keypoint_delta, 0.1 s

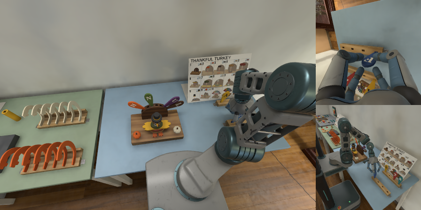R 458 617 385, 40 91 5, -74 29 61, 42, tips 0 -30 157, 31 0 157, 0 31 158, -31 0 157. Base. Head -7 54. Camera 742, 0 81 59, 100 0 0

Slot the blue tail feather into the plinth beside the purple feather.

R497504499502498504509498499i500500500m500500500r500500500 B500500500
